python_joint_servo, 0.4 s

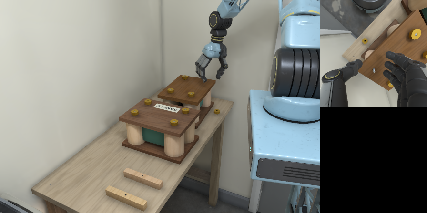R joints 91 42 31 106 -23 37 -77, 336 -598 210, 11 1 -99, 88 47 10, 62, tips 0 -44 176, 30 41 178, 0 42 178, -30 41 178. Torso joints 624. Base. Camera 245 782 754, 22 -86 -47, -97 -24 -3
arm.servo_j([1.584, 0.735, 0.533, 1.842, -0.408, 0.649, -1.341])
arm.gripper.move(0.062)
arm.move_thumb(0.000, -0.044, 0.176)
arm.move_index(0.030, 0.041, 0.178)
arm.move_middle(0.000, 0.042, 0.178)
arm.move_ring(-0.030, 0.041, 0.178)
torso.move(0.624)
base.move(0.000, 0.000, 0.000)

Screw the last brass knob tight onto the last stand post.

arm.servo_j([1.729, 0.751, 0.668, 1.903, -0.534, 0.638, -1.776])
arm.gripper.move(0.063)
arm.move_ring(-0.030, 0.042, 0.178)
